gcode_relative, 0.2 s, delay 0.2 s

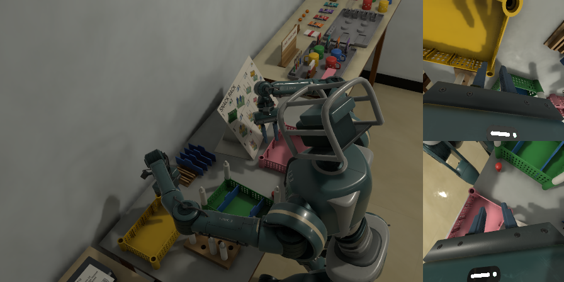R 331 -245 166, -35 38 -85, 74 67 -1, 34. L 551 144 93, -26 0 -96, 2 -100 0, 28. Base. Camera -150 789 1291, 43 -57 -70, -85 -52 -10

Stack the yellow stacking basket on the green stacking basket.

T2 G91 G1 X-0.3 Y-0.1 Z0.0
